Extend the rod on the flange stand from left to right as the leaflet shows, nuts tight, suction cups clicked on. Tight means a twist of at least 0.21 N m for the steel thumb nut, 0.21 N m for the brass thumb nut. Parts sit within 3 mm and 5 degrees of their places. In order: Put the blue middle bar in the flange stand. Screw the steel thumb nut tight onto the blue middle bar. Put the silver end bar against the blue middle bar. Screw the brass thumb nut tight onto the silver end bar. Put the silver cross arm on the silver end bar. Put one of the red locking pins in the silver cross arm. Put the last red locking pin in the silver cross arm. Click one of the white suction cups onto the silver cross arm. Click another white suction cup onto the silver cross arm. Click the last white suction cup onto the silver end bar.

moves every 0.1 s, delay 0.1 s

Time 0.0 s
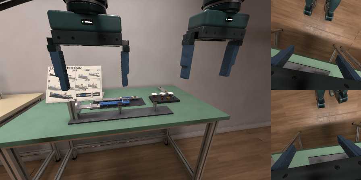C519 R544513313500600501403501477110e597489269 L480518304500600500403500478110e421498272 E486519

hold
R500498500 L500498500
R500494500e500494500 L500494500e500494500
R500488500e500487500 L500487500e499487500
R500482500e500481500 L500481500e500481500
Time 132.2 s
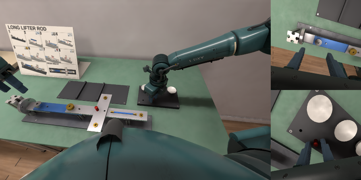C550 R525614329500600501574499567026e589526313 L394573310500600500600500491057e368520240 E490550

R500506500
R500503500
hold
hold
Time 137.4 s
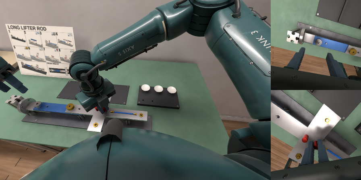C550 R469594304500600501575499566011e538514317 L394573310500600500600500491056e368520240 E490550

R500501500500500500540
R500501500500500500540
R500500500500500500540
R500500500500500500532
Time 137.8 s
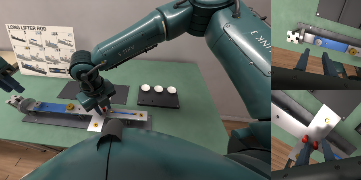C550 R469594304500600501575499566043e538515317 L394573310500600500600500491028e368520240 E490550

hold
hold
hold
hold
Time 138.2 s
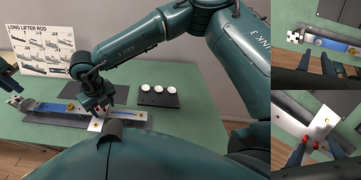C550 R469594304500600501575499566062e538515317 L394573310500600500600500491028e368520240 E490550

hold
R500496500 L504501499498497500500
R500491500 L512503497496491500500
R500487501 L519505496494487500500
R501484501 L523506496492485500500
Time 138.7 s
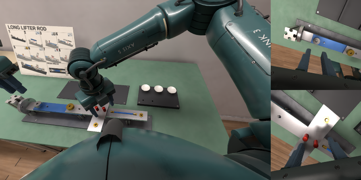C550 R469590304500600501575499566062e539513316 L400575309500600493600500505028e369518243 E490550

R507484507500504500500 L524507496491484499500
R518486518500509500500 L525507496492483498500
R529492528500512500500 L525506496492483497500
R536501534500515500500 L525505496492484497500
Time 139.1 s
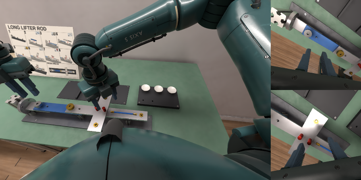C550 R479585312500600502583499555062e548510317 L410577307506598481596500530028e372516250 E490550

R538511537499516500500 L525505496492484497500e507495514
R537518537499516500500e534507502 L526506496492483496500e506496512
R537522536500516500500 L525506496493483496500e505498510
R537522536501516500500 L525506496493484495500
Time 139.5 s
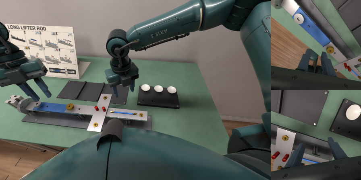C550 R493592326499600501593500536062e564513318 L420580305515595473587500550028e374514255 E490550

R537522535500516500500 L526506496493484495500
R536522536500516500500 L526506497493483494500
R533521533500514499500 L526505498494483494500
R528518528501512499500 L526505497494484494500
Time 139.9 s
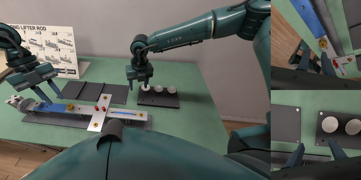C550 R511602342500600500599500512062e575519317 L432582303531590469570500572028e375515258 E490550

R521513521501509500500 L526505497495484493500
R515509514500506500500 L526506498495483493500
R508505508500504500500 L526505499496483492500
L526505499496484492500
